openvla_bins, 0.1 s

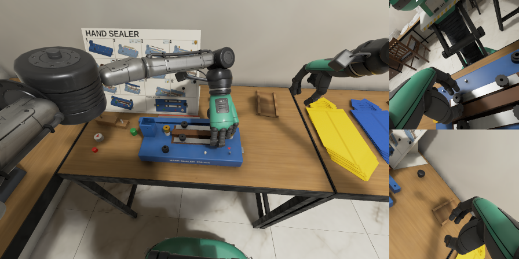R 315 -99 481, 1 61 79, -26 -76 60, 31, tips 15 24 124, 23 69 125, 6 70 125, -10 40 66, -21 39 60. L 61 23 513, 1 62 79, -11 -78 61, 26, tips 15 -26 124, 24 -67 125, 6 -67 125, -10 -41 66, -21 -39 59. Base. Head 4 43. Camera 495, -1 -62 -79

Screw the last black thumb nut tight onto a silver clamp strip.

128 128 128 128 128 128 83 128 128 128 128 128 128 128 128 128 128 128 128 128 128 128 128 129 128 127 105 99 71 128 128 128 128 128 128 128 128 128 128 128 128 128 128 128 128 128 128 128 128
